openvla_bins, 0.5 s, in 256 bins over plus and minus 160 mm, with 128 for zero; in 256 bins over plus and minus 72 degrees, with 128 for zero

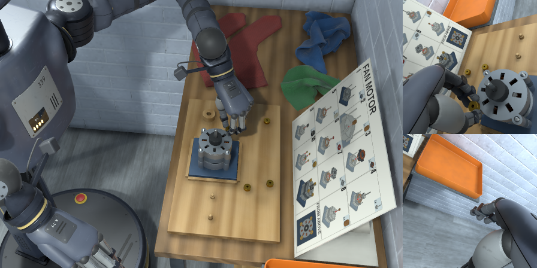R -196 213 822, 0 63 78, 92 30 -24, 96, tips 15 -12 123, 21 106 124, 4 106 125, -13 107 122, -28 104 102. L 71 -18 1214, 0 63 78, -57 -64 51, 10, tips 16 -34 124, 24 -59 125, 6 -59 126, -10 -43 56, -22 -42 51. Camera 1049, 0 -63 -78

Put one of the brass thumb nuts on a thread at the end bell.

128 128 128 128 128 128 255 128 128 128 128 128 128 128 128 128 128 128 128 128 128 128 128 128 128 127 134 135 39 127 139 131 129 120 130 128 123 130 128 128 128 128 128 128
